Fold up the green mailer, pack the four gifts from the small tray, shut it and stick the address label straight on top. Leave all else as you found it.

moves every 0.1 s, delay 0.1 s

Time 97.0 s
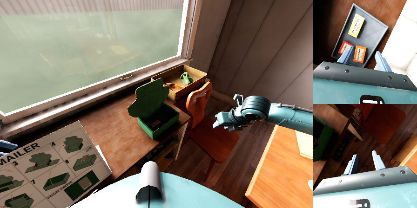C542 R576611330502593536600500495042e630550261 L343624302516597519576500435065e365542230

L486506489
L495502496
L499500500500500500500
hold
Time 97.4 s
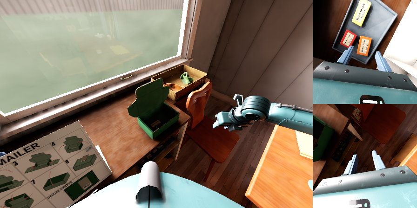C542 R576611330502593536600500495042e630550261 L335627296515597518577500436065e365542230

hold
hold
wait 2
L500514500
L500528500
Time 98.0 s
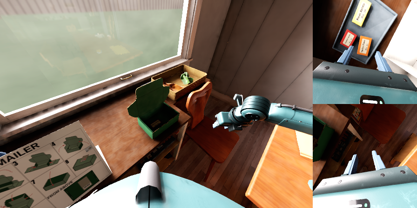C542 R576611330502593536600500495042e630550261 L335627297515597518577500436065e365542230

L500535499
L500534499
L500530499
L500525500
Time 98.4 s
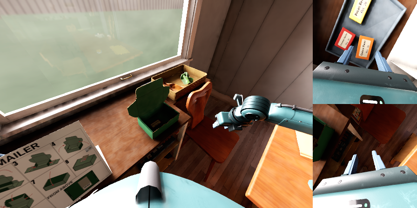C542 R576611330502593536600500495042e630550261 L335640296516597518577500436065e365546237

L500522499e502508516
L500520499
L499512501
hold
